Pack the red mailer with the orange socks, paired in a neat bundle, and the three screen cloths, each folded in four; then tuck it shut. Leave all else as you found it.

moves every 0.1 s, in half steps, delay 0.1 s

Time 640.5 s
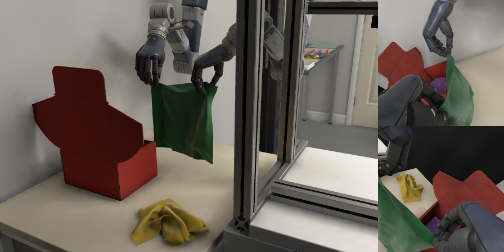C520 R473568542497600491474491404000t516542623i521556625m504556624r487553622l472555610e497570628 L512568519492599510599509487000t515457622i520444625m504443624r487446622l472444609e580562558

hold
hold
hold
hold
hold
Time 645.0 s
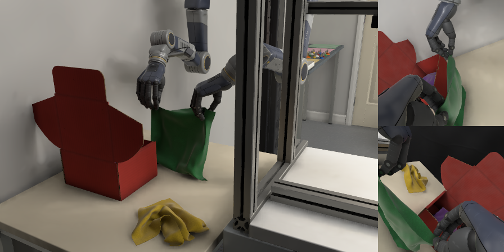C520 R472590547496599488474488404000t516542623i521556625m504556624r487553622l472555610e508572643 L511590523488599511599513489000t515457622i520444625m504443624r487446622l472444609e586567568

R509524532 L508526530500498500500
R509526532 L509524529498496501500
R509526532 L510524531
R509524529 L509524532501498502500
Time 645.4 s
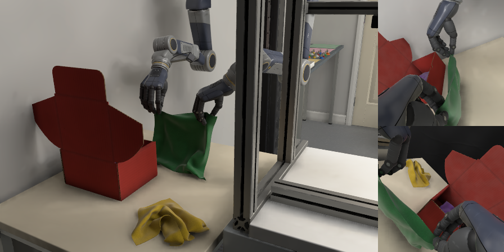C520 R473595554496599488474488404000t516542623i521556625m504556624r487553622l472555610e514571650 L513596530488599510599513491000t515457622i520444625m504443624r487446622l472444609e590570575

R509524529497500499500 L509526532501498502500
R508526530 L509526532500498500500
R509526532 L509526529500496500500
R509526532 L509524529
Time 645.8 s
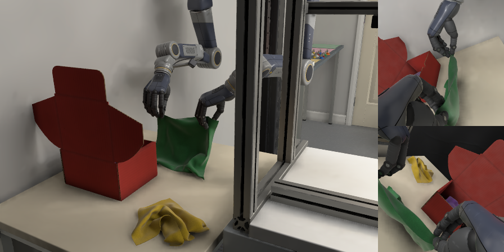C520 R475601560497599487474486404000t516542623i521556625m504556624r487553622l472555610e520570656 L514601536487599510599513492000t515457622i520444625m504443624r487446622l472444609e594571582

R509524532 L509524532500498500500
R509524529 L509524532500498500500
R508526530 L509526532500498500500
R509526532 L508526530498498501500
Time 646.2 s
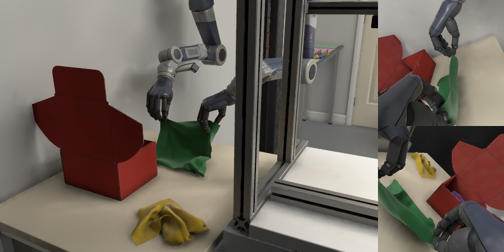C520 R477606566497599487474486404000t516542623i521556625m504556624r487553622l472555610e525568662 L516607543487599510599514494000t515457622i520444625m504443624r487446622l472444609e599572588

R509526532e527488519 L509524529499498503500
R509524529e526486518 L509524529501496502500
R509524529e521486518 L510524531
R509520529 L509522529500498500500
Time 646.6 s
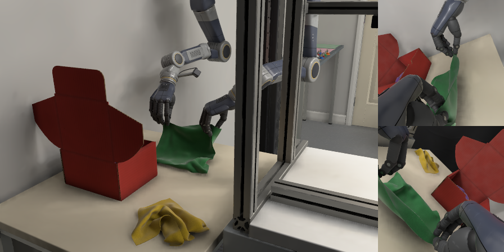C520 R478612573497599487474486404000t516542623i521556625m504556624r487553622l472555610e530565666 L518613549486599510599514497000t515457622i520444625m504443624r487446622l472444609e603572594

R511518528 L510516526500498500500
R512514525 L510514526500496500500
R510514526 L511514528
R510514526 L513514527500498500500
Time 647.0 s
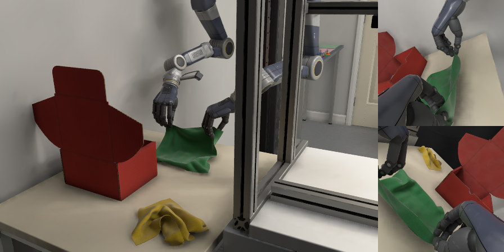C520 R480616578497599487474487404000t516542623i521556625m504556624r487553622l472555610e534562670 L520617555486599509599514499000t515457622i520444625m504443624r487446622l472444609e608571599

R512514525 L512514525500496500500
R512516525 L510516526
R510516526 L510514526500496500500
R510514526 L512514525
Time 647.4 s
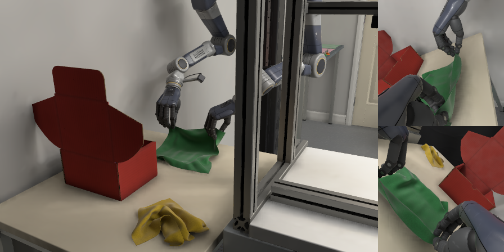C520 R483620584497599487474487404000t516542623i521556625m504556624r487553622l472555610e536559674 L522620560486599509599514501000t515457622i520444625m504443624r487446622l472444609e612570603

R510514526 L512514525498498501500
R512514525 L510514526498498501500
R511514524 L509514525500496500500
R506508515 L507508517
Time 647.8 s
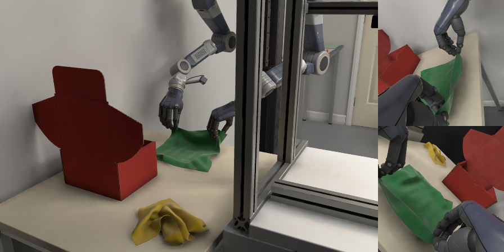C520 R485623589497599487474486404000t516542623i521556625m504556624r487553622l472555610e538556679 L524623566485599508599515503000t515457622i520444625m504443624r487446622l472444609e616568607

L503502505
hold
R500500500
hold
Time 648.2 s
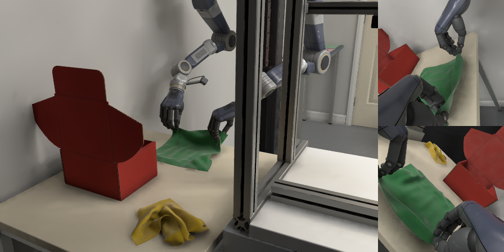C520 R485624591497599487474487404000t516542623i521556625m504556624r487553622l472555610e538555680 L525624567485599508599514504000t515457622i520444625m504443624r487446622l472444609e617567609

hold
R499488494 L499490494499502498500
R495478487503500501500 L495478487
R493474483 L495474482501504497500
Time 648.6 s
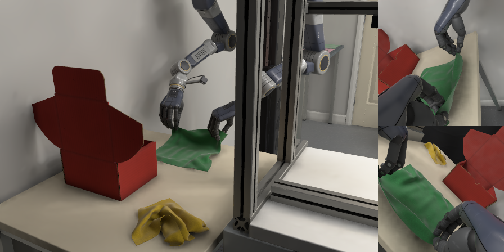C520 R485622590497599487474487404000t516542623i521556625m504556624r487553622l472555610e538555680 L524622566486599508599514503000t515457622i520444625m504443624r487446622l472444609e617568608

R493474483502500499500 L495476482500504496500
R493476483503500498500 L493476483500502496500
R493476483 L493476483501502497500
R492482482504500500500 L492482482500504496500
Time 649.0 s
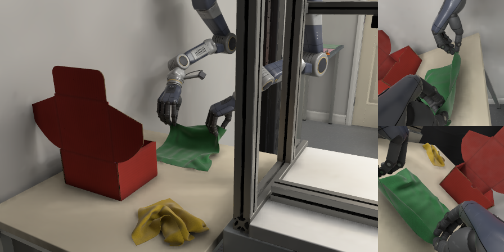C520 R483617586497599490474489404000t516542623i521556625m504556624r487553622l472555610e538558676 L523617562489599509599511501000t515457622i520444625m504443624r487446622l472444609e614569605

R489490476506500499500 L487488477499504494500
R487494473506500499500 L486494476501502493500
R485494474505500497500 L486494476501502493500
R488492475505500497500 L486494476501502493500
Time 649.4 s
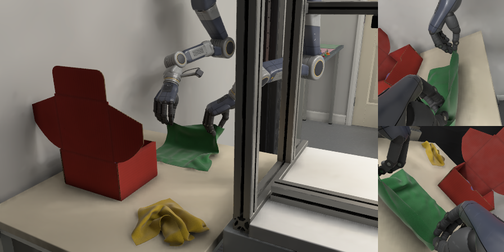C520 R481615581498600494474493404000t516542623i521556625m504556624r487553622l472555610e535562671 L520615557494599509600506499000t515457622i520444625m504443624r487446622l472444609e609571599

R489492476506500499500 L487494477499502494500
R489494476508500498500 L487492477499502494500
R487496477508500498500 L487494477501502493500
R486500476506500499500 L487500477499502494500
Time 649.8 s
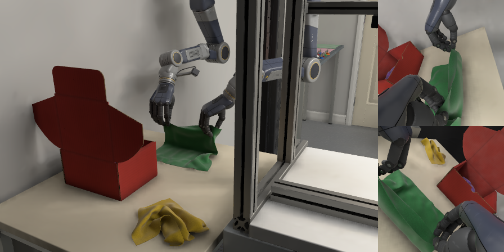C520 R478613575500600499474499404000t516542623i521556625m504556624r487553622l472555610e529566664 L517614551499600509600501497000t515457622i520444625m504443624r487446622l472444609e603572593

R489508476504500500500 L488508479499500494500
R488512479506500499500 L488512479499500494500
R488512479506500499500 L488512479499500494500
R489512476506500499500 L486512480500500496500
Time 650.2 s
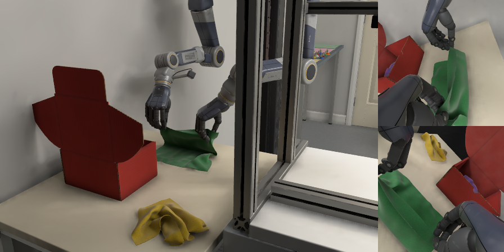C520 R475615570501600504473504404000t516542623i521556625m504556624r487553622l472555610e523569658 L515616546504600509600496497000t515457622i520444625m504443624r487446622l472444609e598572587

R489512476506500499500 L486512480500500496500
R487512477503500498500 L488512479499500494500
R487512477503500498500 L489512481499500494500
R487510477506500499500 L489512481499500494500
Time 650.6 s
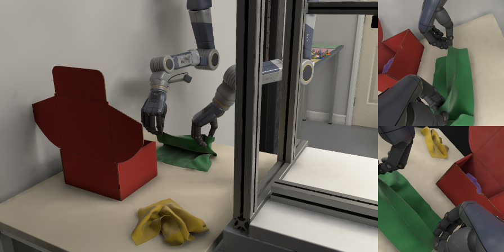C520 R472618565503600508474508404000t516542623i521556625m504556624r487553622l472555610e517571652 L512619541509599509600491497000t515457622i520444625m504443624r487446622l472444609e594571582

R488510479506500499500 L489512481499500494500
R490512483506500499500 L488512484499498494500
R491514484 L490514487500498496500
R492516486504500500500 L493514488500498496500
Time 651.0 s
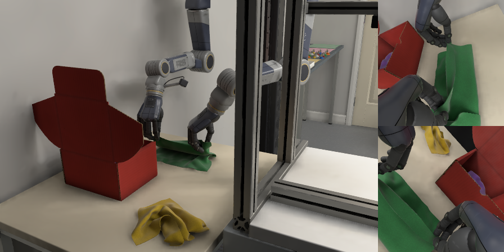C520 R469621560504599513474514404000t516542623i521556625m504556624r487553622l472555610e511572647 L509622537513599508599487497000t515457622i520444625m504443624r487446622l472444609e589570577

R495516487506500499500 L494514490500498496500
R495514487 L494516490500498496500
R492514486503500498500 L493516488499498494500
R492514486506500499500 L493516488499498494500
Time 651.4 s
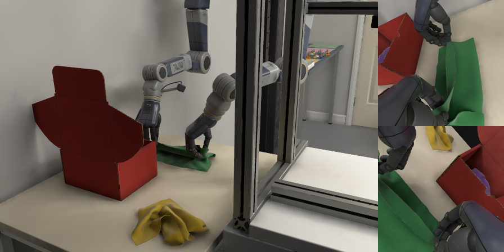C520 R467625557505599517474517405000t516542623i521556625m504556624r487553622l472555610e508572642 L508625534517598509599483499000t515457622i520444625m504443624r487446622l472444609e586569574

R493516488506500499500 L494514490500498496500
R493516488504500500500 L494514490500498496500
R493514488503500498500 L494514490500498496500
R496506493502500499500 L497508495
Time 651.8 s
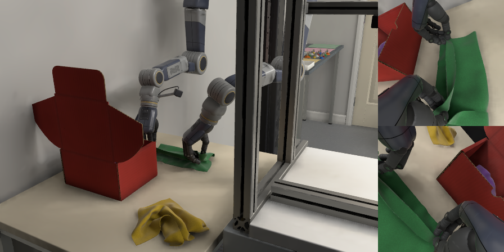C520 R466629554506598521474522406000t516542623i521556625m504556624r487553622l472555610e504571638 L506629532521597509598479500000t515457622i520444625m504443624r487446622l472444609e583567571

R499500498 L499502498
hold
hold
hold
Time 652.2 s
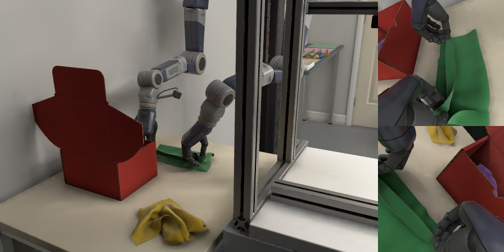C520 R465629554506597521474522406000t516542623i521556625m504556624r487553622l472555610e503571636 L506630531522597509598478500000t515457622i520444625m504443624r487446622l472444609e581567569

hold
R500502500 L503504501496502505500
R500504500 L503510501492502511500
R503504501 L504512503492502514500
